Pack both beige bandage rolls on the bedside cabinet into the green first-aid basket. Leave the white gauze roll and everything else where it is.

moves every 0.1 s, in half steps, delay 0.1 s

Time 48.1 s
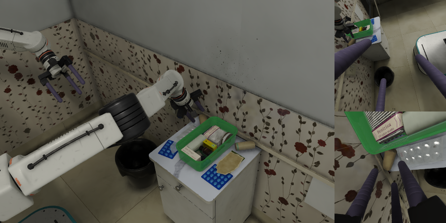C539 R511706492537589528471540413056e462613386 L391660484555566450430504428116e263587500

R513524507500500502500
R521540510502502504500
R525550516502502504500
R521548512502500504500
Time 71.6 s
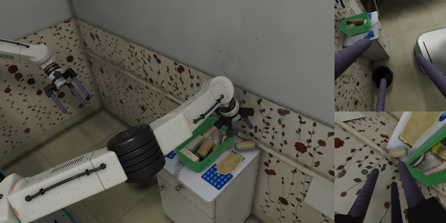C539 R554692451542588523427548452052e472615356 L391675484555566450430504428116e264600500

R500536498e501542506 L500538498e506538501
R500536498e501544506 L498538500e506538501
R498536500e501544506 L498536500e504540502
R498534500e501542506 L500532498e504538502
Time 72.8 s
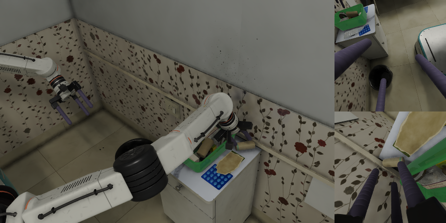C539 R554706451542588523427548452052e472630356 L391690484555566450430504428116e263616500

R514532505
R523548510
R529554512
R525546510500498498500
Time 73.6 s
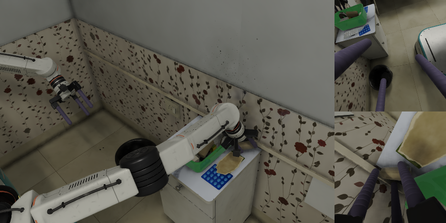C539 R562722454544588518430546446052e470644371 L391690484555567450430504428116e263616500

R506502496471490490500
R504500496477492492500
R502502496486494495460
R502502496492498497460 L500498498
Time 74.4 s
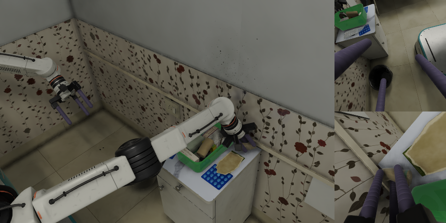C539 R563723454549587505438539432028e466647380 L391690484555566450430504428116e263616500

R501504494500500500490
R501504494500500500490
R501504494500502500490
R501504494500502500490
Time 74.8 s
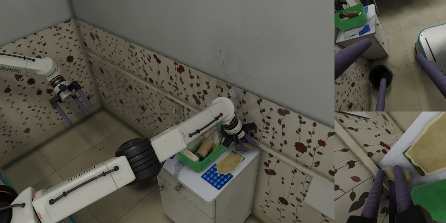C539 R563723454549587505438539432028e466647380 L391690484555566450430504428116e263616500

R501504494500502500490
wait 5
R507504487
R512504481
R516506477
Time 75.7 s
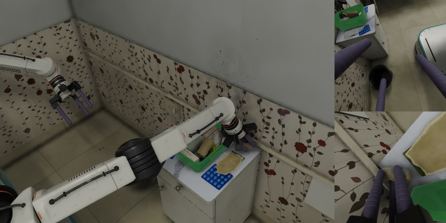C539 R563723453548587505438538432027e466647380 L391690484556566450430504428116e263616500

R518506474498502498500
R522506472
R525506470
R529506463
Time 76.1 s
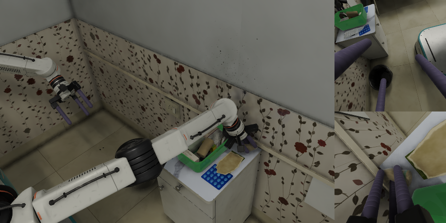C539 R564723452548588506438538431028e467648379 L390690484556566450430504428116e263616500

R531506461
R531506463499504494500
R531506463
R531506461
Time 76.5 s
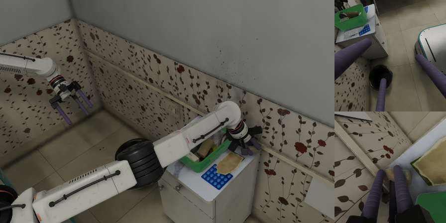C539 R568723448549587507439539431028e468648376 L391690484556566450430504428116e264616500

R529506463
R529506465497506494500
R531506463 L500498498
R531506461497504494500
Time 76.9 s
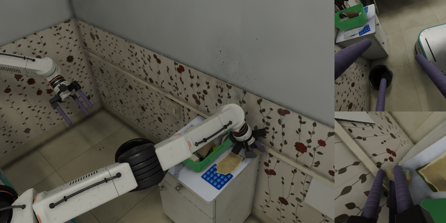C539 R570723446549587507440540431028e468648375 L391690484556566450430504428116e264616500

R531506461
R531504461
R529504461499506494500
R527502464
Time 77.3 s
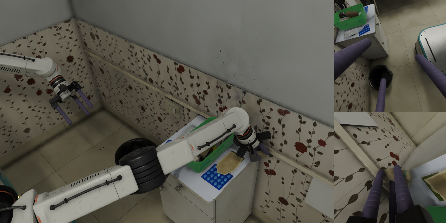C539 R574723441551586508441541431028e470649372 L391690484555566450430504428116e263616500

R527502464
R529500461497504494500
R525500466
hold
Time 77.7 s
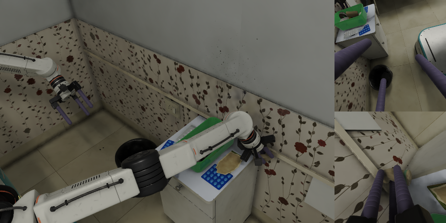C539 R578724438552585508442542430027e470650370 L391690484555566450430504428116e263616500

R512496479
L500498498
hold
R508498481
R510508481
R510520479
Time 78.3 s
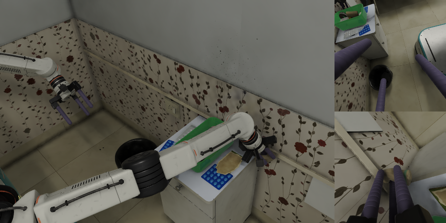C539 R578724437552585508442542430027e470650371 L391690484555566450430504428116e263616500

R510528477
R506530481
R496532478
R489534469
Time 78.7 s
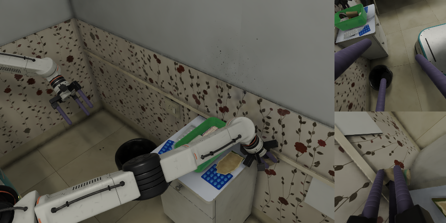C539 R580728435554584508442544431027e471652369 L391690484556566450430504428116e263616500

R485534463
R478534460
R481534462
hold
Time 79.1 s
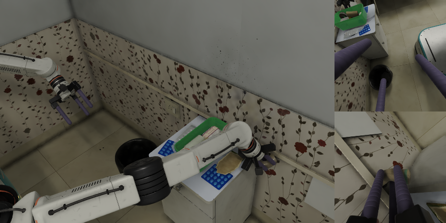C539 R577731431554584508442544431027e473649362 L391690484556566450430504428116e264616500

R498498496 L498496498
hold
hold
L498500500
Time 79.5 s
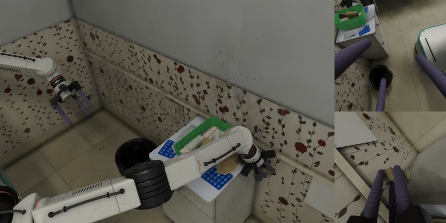C539 R577733429553584506441542431027e473649362 L391690484555567450430504428116e263616499

R498496500
R498480496502500500500 L500498498
R497458494502498502500
R494432495502494504500
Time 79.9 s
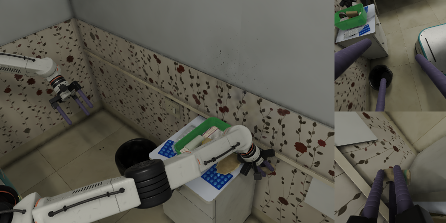C539 R576732430553584507441543431027e473648361 L391690484555566450430504428116e263616499

R492412495500492504500
R490402497500492504500
R484400503503492506500
R471406517503490506500
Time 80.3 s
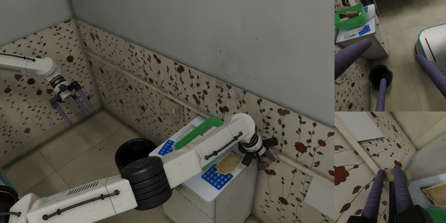C539 R575714429551585510444542429027e474638355 L391690484555566450430504428116e263616500

R455418532503490506500
R440442549503490506500
R429466562502490504500e489470517
R424486569502490504500
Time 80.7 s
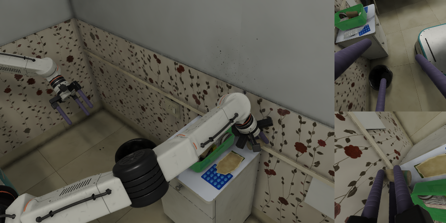C539 R564697438546587517448542425027e471626353 L391690484555566450430504428116e263616500

R422494571502490504500 L498498500
R424498571502490504500
R424500571502492504500
R424504569503492506500
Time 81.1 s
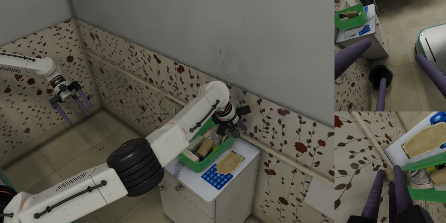C539 R547696454542588521453541422027e469623358 L391690484555567450430504428116e263616500

R429512564502492504500
R446534549502494502500
R463550533502496502500
R481550516
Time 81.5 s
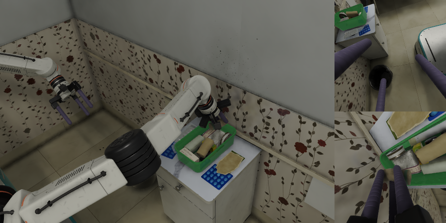C539 R535700466540589524456541420027e468624363 L391690484555566450430504428116e263616500

R492540505
R498520500502498500500
L500498498
hold
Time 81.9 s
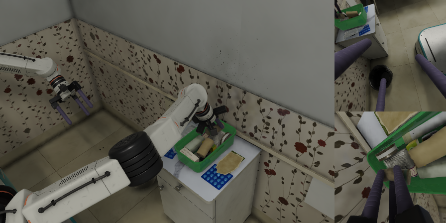C539 R532709468539589525456541420027e469628365 L391690484555566450430504428116e263616499

hold
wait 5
R500500498
R500504498
R500506498
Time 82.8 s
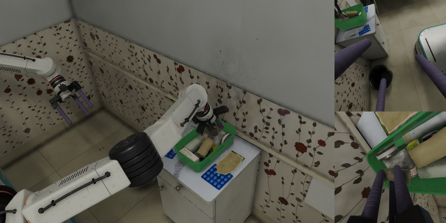C539 R532709468539589525457542420027e469628364 L391690484555566450430504428116e263616500

R500506498
R500508498
R500508498
R500508498
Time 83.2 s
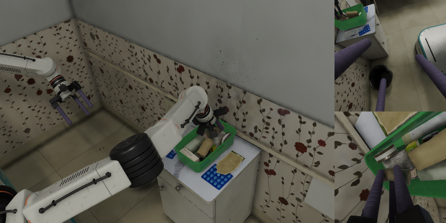C539 R532711468539589525457542420027e469629365 L391690484555566450430504428116e263616500

R498508498
R498508498
R498510498
R500512498
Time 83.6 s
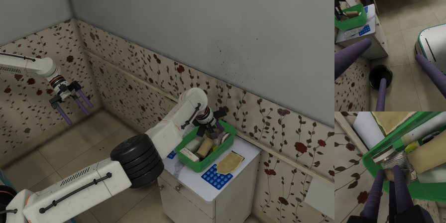C539 R532712468539589526457542420027e469629365 L391690484555566450430504428116e263616500

R500498498
hold
hold
hold
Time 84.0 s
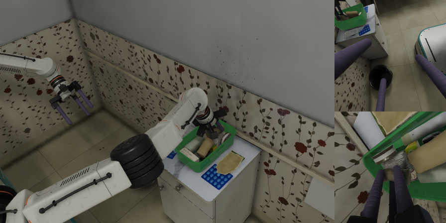C539 R532712468539589525457542420027e469630365 L391690484555566450430504428116e263616500

hold
hold
R498500498500500500525
hold
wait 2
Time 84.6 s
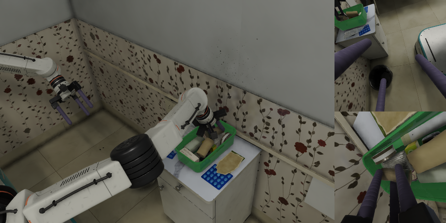C539 R532712468539589525457542420043e469629365 L391690484555566450430504428116e263616500

R498498498
R494486495
R487468489
R476444482
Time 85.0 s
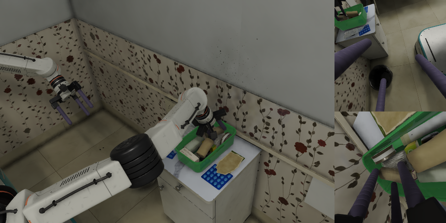C539 R531711467539589525457542420052e469627363 L391690484555566450430504428116e263616500

R470430476
R464422473
R461422469
R461428465
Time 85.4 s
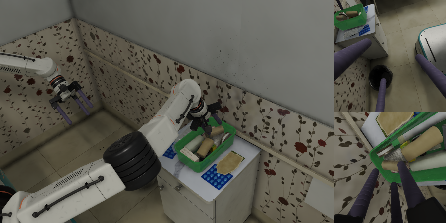C539 R525698463539588526457542420052e468619356 L391690484555566450430504428116e263616500

R465438465
R474452472
R482470481
R491486491
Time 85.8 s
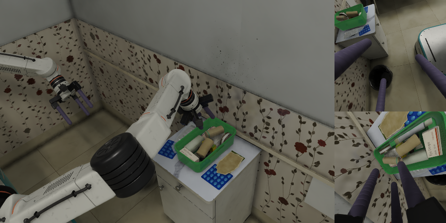C539 R518683456539588526457542420052e466611346 L391690484555566450430504428116e264616500

hold
hold
hold
R498498498
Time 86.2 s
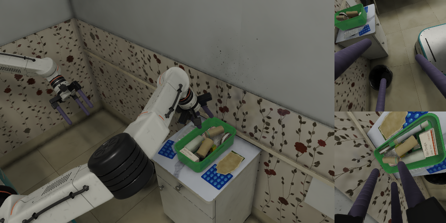C539 R517682456539589525457542420052e466610346 L391690484555566450430504428116e264616500

hold
hold
hold
hold
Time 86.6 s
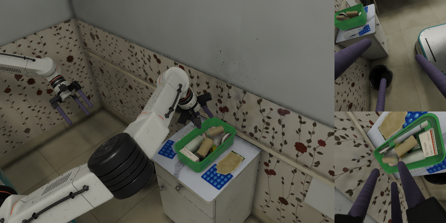C539 R517682456539589525457542420052e466610346 L391690484555566450430504428116e264616500

hold
hold
hold
hold
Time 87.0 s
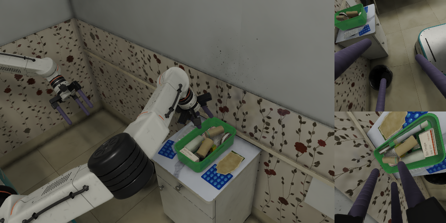C539 R517682456539589525457542420052e466610346 L391690484555566450430504428116e264616500

done
